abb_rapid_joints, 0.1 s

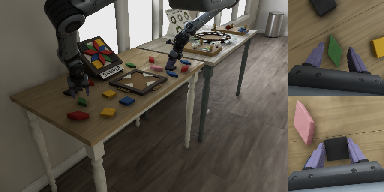R joints 17 62 -69 105 -18 -39 -94, 367 -311 27, 39 4 -92, 11 -99 0, 56. L joints 47 63 -91 90 -24 -10 -110, 460 355 52, 35 -24 -91, -55 -83 0, 60. Torso joints 577. Base. Camera -481 926 603, 58 -66 -48, -76 -65 -2
T_ROB_R: MoveAbsJ [17.4,62.1,-69.0,104.6,-17.7,-39.4,-93.6], vmax, fine, tool0;
T_ROB_R: g_MoveTo 55.9;
T_ROB_L: MoveAbsJ [47.1,63.1,-91.3,89.6,-24.3,-10.4,-109.6], vmax, fine, tool0;
T_ROB_L: g_MoveTo 60.0;
Set_torso [577.2];
Set_base [0.0,0.0,0.0];

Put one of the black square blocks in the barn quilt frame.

T_ROB_R: MoveAbsJ [17.8,63.0,-68.5,106.1,-19.1,-39.8,-92.5], vmax, fine, tool0;
T_ROB_R: g_MoveTo 46.0;
T_ROB_L: MoveAbsJ [47.1,63.0,-91.3,89.6,-24.3,-10.4,-109.6], vmax, fine, tool0;
Set_base [0.0,0.1,0.0];
